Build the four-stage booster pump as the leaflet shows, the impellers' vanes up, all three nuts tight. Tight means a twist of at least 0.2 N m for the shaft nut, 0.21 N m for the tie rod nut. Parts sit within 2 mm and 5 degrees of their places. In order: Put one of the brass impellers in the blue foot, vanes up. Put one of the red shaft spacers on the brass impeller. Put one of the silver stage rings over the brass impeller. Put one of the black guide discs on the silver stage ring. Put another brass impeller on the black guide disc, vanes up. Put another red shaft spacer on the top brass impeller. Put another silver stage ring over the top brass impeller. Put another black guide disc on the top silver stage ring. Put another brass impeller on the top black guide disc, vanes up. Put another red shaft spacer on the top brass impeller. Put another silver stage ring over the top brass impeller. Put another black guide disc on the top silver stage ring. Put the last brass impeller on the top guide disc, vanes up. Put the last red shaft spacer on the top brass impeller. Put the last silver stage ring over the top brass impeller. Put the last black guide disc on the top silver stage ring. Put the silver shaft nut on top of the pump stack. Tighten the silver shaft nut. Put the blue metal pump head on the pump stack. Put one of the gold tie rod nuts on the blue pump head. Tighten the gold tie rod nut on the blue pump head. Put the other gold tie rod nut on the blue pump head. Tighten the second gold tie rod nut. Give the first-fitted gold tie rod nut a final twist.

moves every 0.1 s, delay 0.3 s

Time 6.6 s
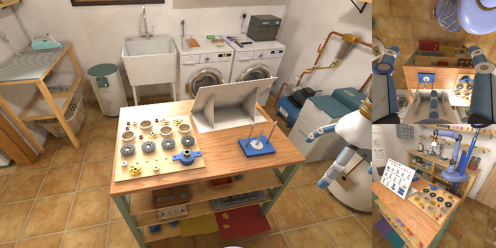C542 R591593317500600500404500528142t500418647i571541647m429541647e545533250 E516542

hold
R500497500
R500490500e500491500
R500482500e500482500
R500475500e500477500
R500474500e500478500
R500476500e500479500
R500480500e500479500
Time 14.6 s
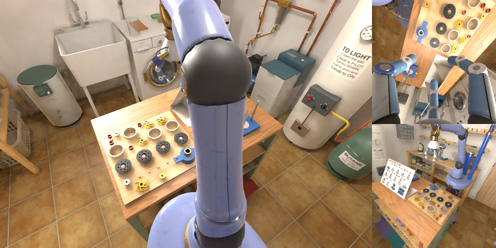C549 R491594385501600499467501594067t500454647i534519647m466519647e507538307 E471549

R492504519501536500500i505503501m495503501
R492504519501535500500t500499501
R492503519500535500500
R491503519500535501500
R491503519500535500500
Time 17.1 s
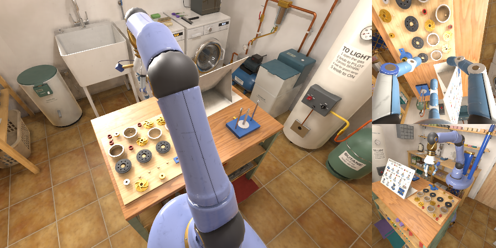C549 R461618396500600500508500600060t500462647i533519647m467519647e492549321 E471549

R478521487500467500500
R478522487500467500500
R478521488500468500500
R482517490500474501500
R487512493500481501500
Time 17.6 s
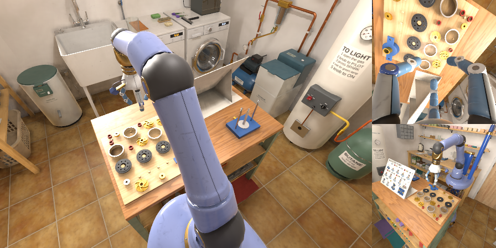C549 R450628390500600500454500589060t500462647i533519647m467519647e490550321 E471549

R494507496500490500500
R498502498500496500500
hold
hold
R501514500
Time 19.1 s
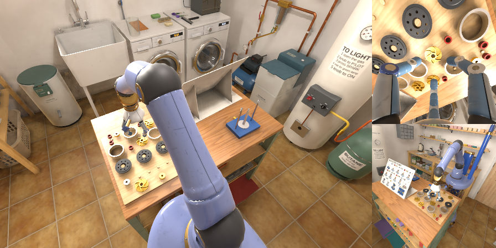C549 R445669385500600499421501562060t500462647i533519647m467519647e484562331 E471549

hold
hold
hold
hold
R501501499
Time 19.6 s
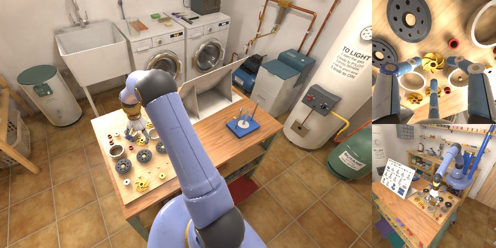C549 R445679385500600500421500562060t500462647i533519647m467519647e482566333 E471549

R502503499
R501503499
hold
hold
hold
R500501500
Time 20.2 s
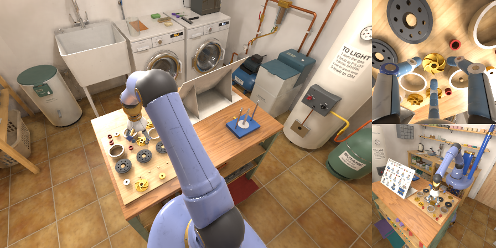C549 R445680384500600500421500562060t500462647i533519647m467519647e482566333 E471549

R500503500
R500504500
R500504500
R501503500
R501503500
R500503500
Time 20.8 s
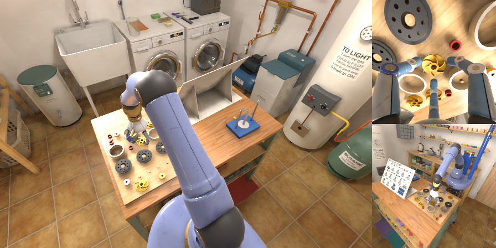C549 R445681384500600500421500562060t500462647i533519647m467519647e482567334 E471549

R500503500
R500503500
R500504500
R500504500
R500503500
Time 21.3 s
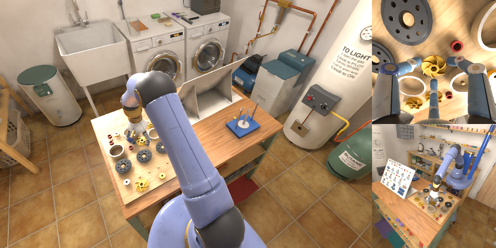C549 R445683384500600500421500562060t500462647i533519647m467519647e481567334 E471549

R500500500
hold
hold
hold
hold
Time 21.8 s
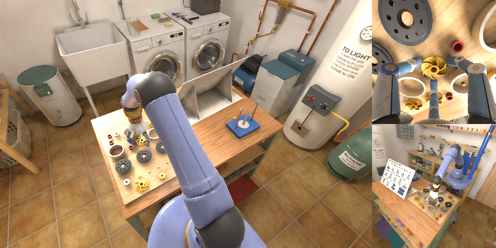C549 R445683385500600500421500562060t500462647i533519647m467519646e481568334 E471549

hold
R500500499t500505500i496498500m504498500
hold
Rt500505500i496497500m504498500
Rt500500499i496497500m501500500
Rt500503499i497499499m503498499
Rt500506498i493497498m507496498
Rt500508498i493496497m509495497
Rm508495498
Rt500506499
hold
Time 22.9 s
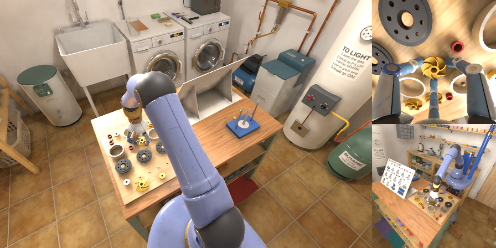C549 R445684384500600500421500562051t500467646i529517646m470517646e481568334 E471549

hold
R500494500
R500487500
R501478500
R503470500
R513463499
R525458497
R537461495
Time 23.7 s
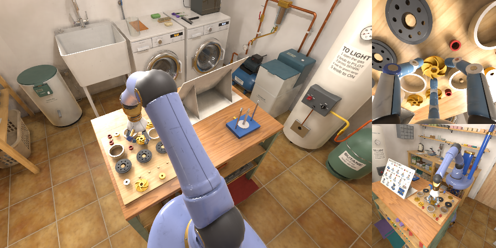C549 R445677384500600500421500562051t500467647i529517646m470517646e483563332 E471549

R545467495
R548472497
R550474498
R551475500
R552477502
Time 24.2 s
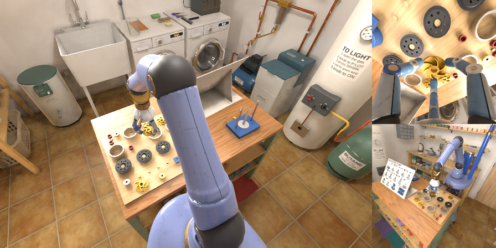C549 R462658383499600500421499562051t500467647i529517646m470517646e497549323 E471549

R552480506
R552483509500501499500
R552486512500502499500
R553487514
R553488516500501500500
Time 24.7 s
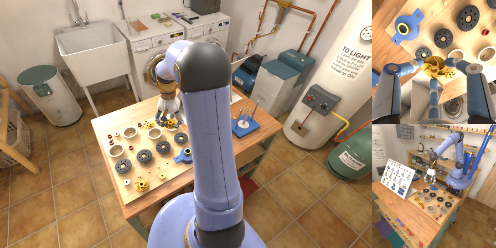C549 R488647384499600500421499562051t500467647i529517646m470517646e509542316 E471549

R552489515500501500500
R552489515500502499500
R552488515500502499500
R552489516
R553489516500501500500
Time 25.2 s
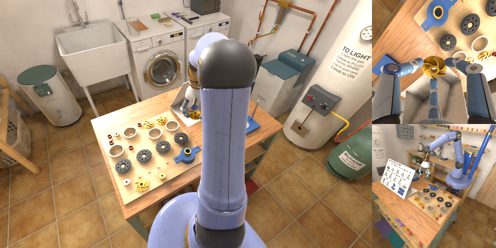C549 R515640391499600500423500564051t500467647i529517646m470517646e518543318 E471549

R553489515500502500500
R552488515
R552489515501502499500
R552489515
R552489515
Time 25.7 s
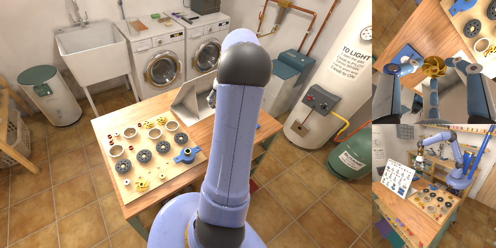C549 R543634399499600499425500566051t500467647i529517646m470517646e528548324 E471549

R550489514501501500500
R541491512
R530494508500501499500
R516497504500501499500
hold
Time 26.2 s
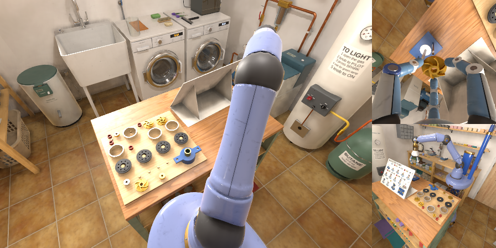C549 R570629406499600500426500568051t500467647i529517646m470517646e540558333 E471549

R501499500
hold
R500501501
R501511502
R503523503500501499500
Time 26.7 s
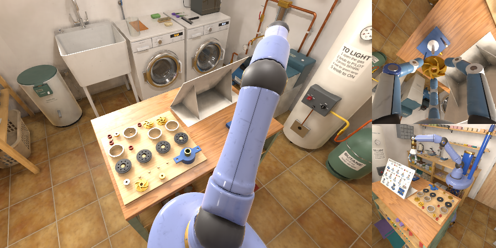C549 R576628408500600500427500568051t500467647i529517646m470517646e542561334 E471549

R503532503
R501533502
R500527500
R500521500
R500516500
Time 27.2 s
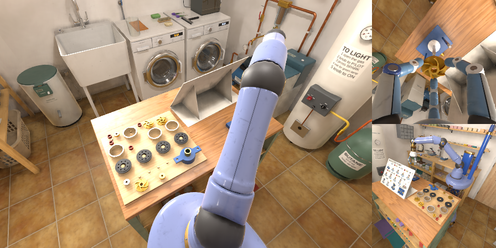C549 R577638409501600499428501569051t500467647i529517646m470517646e543564337 E471549

R500513500
R500508499
hold
hold
R500499500
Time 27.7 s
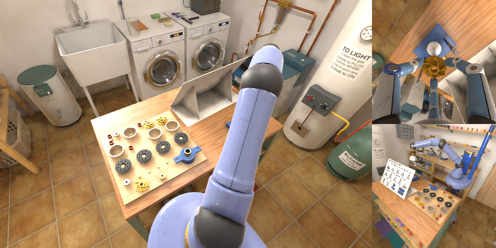C549 R577648409501600500428501569051t500467647i529517646m470517646e543565338 E471549

R500500500
R500505500
R500510500
R500513500
R500512500
R500507500
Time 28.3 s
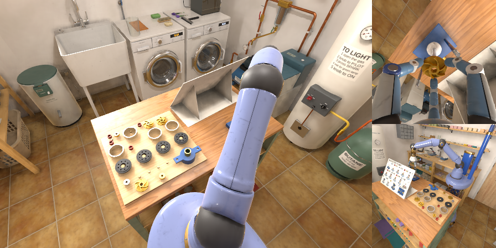C549 R577650409501600500428501569051t500467647i529517646m470517646e543566338 E471549

hold
hold
hold
R499503499
R499507499
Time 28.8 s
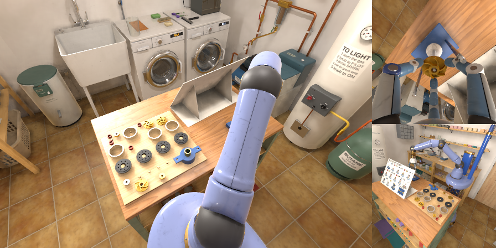C549 R577654409501600500428501569051t500467647i529517646m470517646e543567339 E471549

R499509499
R500509500
R500514500t500507498i494497499m508495498
R500519500
R500525500
R500527500
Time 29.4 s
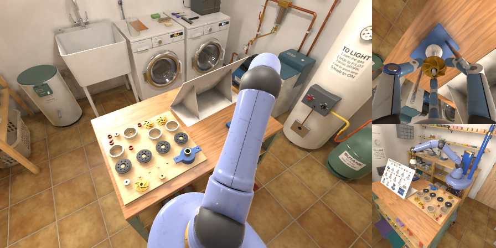C549 R577658409501600500428501569051t500467647i529517646m470517646e544568340 E471549

R500528500
R500525500
R500519500
R500511500
R500505500
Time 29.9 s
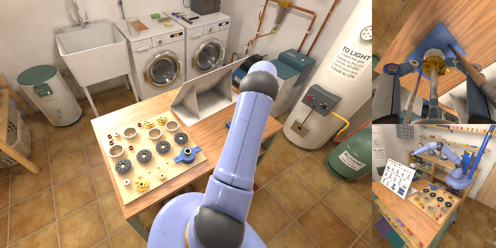C549 R577672409501600499428501569051t500467646i529517647m470517646e545574343 E471549

hold
hold
hold
hold
Rt500505499i495497499m506496499
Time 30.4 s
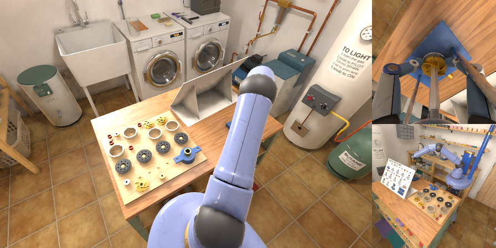C549 R577676409501600500428501569052t500467647i529517647m470517647e546576344 E471549

Rt500502500i498499500m502499500
Rt500499500i501500500m499500500
Rt500499500i501501500m499501500
Rt500498500i502501500m498501500
Rt500497500i502501500m498501500
Ri503501500
Ri502501500
Ri502501500
hold
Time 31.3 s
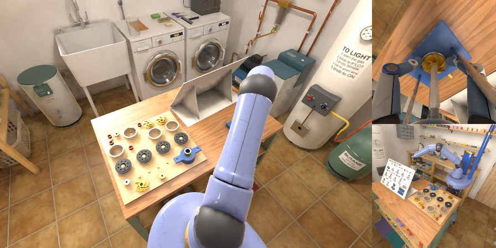C549 R577676409501600500428501569057t500464647i531518647m468518647e546576344 E471549

R500498499
R499486499
R500472500i500500499
R500458500
R500449500
R500445499499499500500
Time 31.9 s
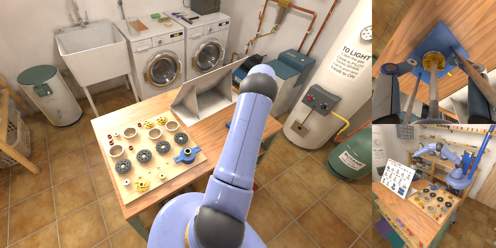C549 R576671409501600500428501569060t500463647i533520647m467519647e545573342 E471549

R499445499
R496445499t500499500i500500501
R489449497500501500500
R473465493500505500500
R457483489499508501500
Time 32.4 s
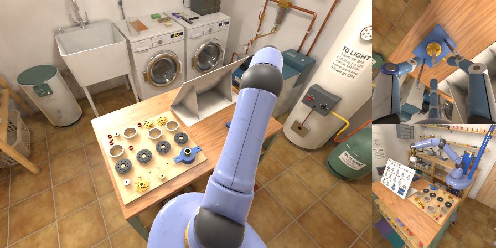C549 R576643409501600500427501568060t500463647i533520646m467519647e542563337 E471549

R448495488499509501500
R446499487499509501500
R446501487499509500500
R446501487499509500500
R446501486500509501500
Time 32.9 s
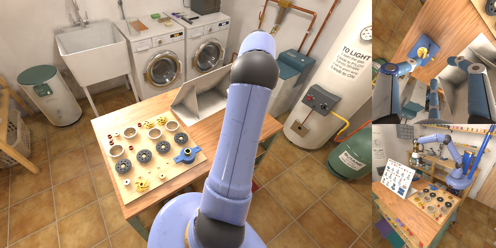C549 R555633404501600500437501577060t500462647i533520647m467519647e531551328 E471549

R446501486500509501500
R446501487499509501500
R446502487499509500500
R446502487499509500500
R446501486500509501500
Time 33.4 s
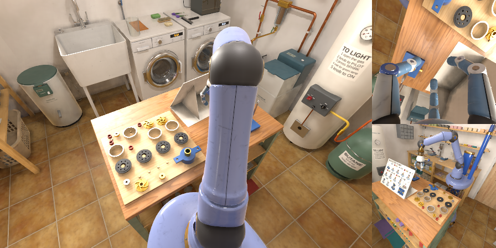C549 R526634397501600500450501587060t500462647i533520647m467519647e519544321 E471549

R446501487500509501500
R447501487500509501500
R446501487499509500500
R446501486499509500500
R446501486500509501500
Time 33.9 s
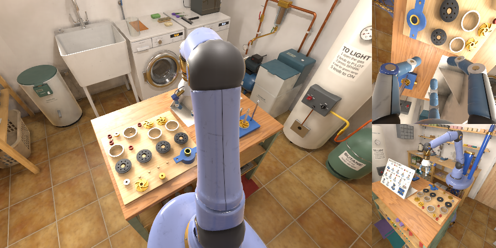C549 R498635390501600500466500594060t500462647i533520647m467519647e509542316 E471549

R447502486500509501500
R447502486500509501500
R446502487500509500500
R446501487500509500500
R446501487500509501500
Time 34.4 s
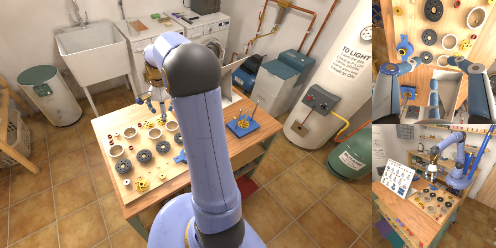C549 R470636383500600499482501598060t500462647i533520647m467519647e499543314 E471549

R447501487500509501500
R449501487500508501500
R457501489500507501500
R469501492500505501500
R484500495500503500500
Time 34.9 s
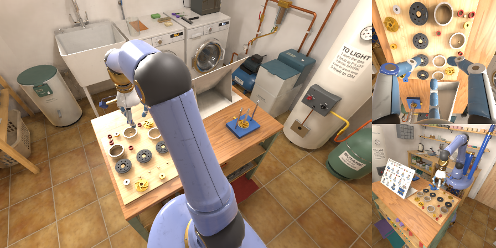C549 R442636377500600499498501600060t500462647i533520647m467519647e487547315 E471549

R494500498
hold
hold
hold
hold
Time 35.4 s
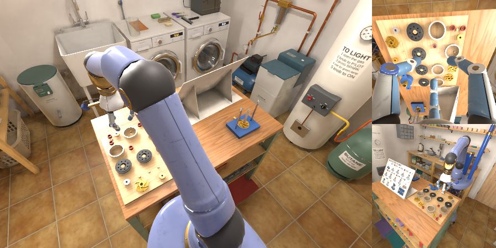C549 R433637374501600499503501600060t500462647i533520647m467519647e482550315 E471549

R500513500t500506500i495497500m505497500
R500528501t500512500i490494500m510494500
R500543501t500513500i489493500m511494500
R500549501t500506500i495497500m505498500
R500550500t500505499i494496498m506497498
R500547500501500501500t500503500i497498500m503499500
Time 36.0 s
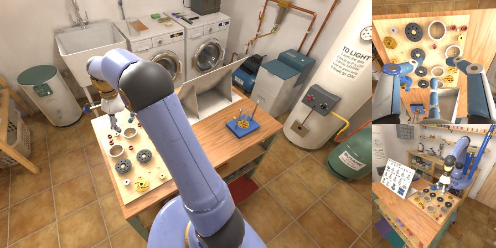C549 R433645375500600499503501600045t500470647i527516647m473515647e480553317 E471549

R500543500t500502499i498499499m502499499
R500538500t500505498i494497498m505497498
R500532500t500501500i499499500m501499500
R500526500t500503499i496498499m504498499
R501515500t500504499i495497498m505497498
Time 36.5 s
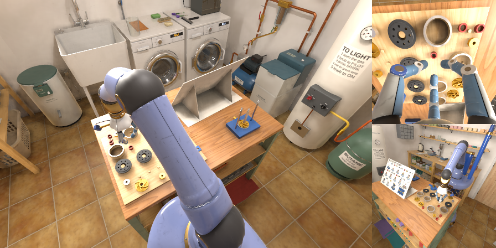C549 R433669375500600500503500600030t500477646i520512646m480512646e475561323 E471549

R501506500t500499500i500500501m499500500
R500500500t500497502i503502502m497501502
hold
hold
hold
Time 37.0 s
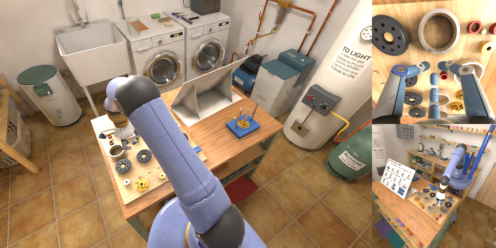C549 R433679375500600500503500600022t500480645i516509645m484509645e473565326 E471549

R501491502500499500500
R503484505500495500500
R504486508500487500500
R505493510500479500500
R506498512500475500500
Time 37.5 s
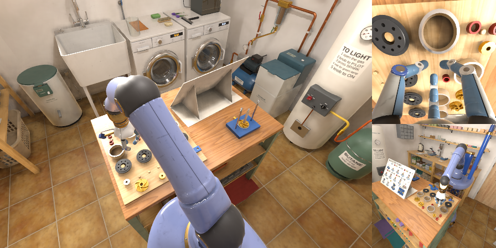C549 R433676375500600500501500600028t500478647i519511647m481511647e475563325 E471549

R507499513500474500500
R507500514500473500500
R507500514500473500500
R506501513500474500500
R506504510500476500500
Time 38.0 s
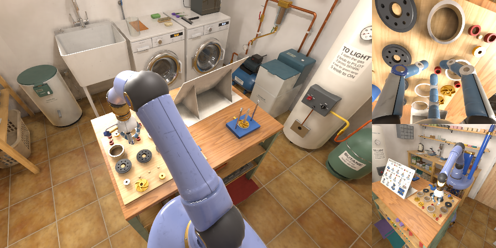C549 R436673381500600500462500593028t500478647i519511647m481511647e479564330 E471549

R504511508501484500500
R503515506501493500500
R502511503500498500500
hold
R500500500
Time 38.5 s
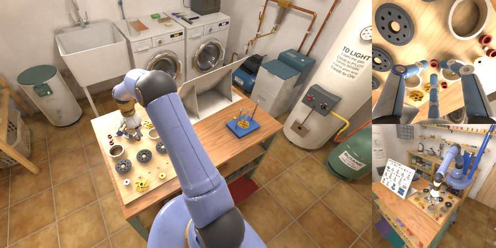C549 R439676387500600500430500571028t500478647i519511647m481511647e482568335 E471549

hold
R500501500
R501505501
R501510503
R500512503
